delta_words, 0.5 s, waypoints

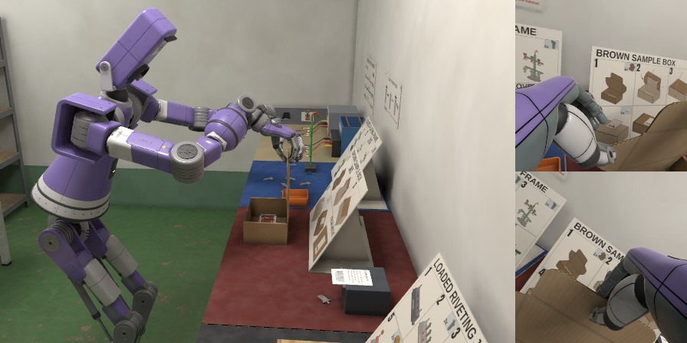R 102 505 1592, 24 97 -2, 97 -24 -9, 5, tips 15 36 125, 21 55 126, 4 56 126, -13 54 122. L 117 548 1754, -6 69 -73, -100 1 9, 34, tips 15 -22 125, 21 -72 126, 4 -71 125, -12 -71 122. Base. Camera 1586, 0 33 94, 100 0 0

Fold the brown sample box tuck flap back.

R down 1 close 5t503528488i499483493m500491496r501493497 L right 0 open 1t500500500i500500500m500499500r500500500 B500500500
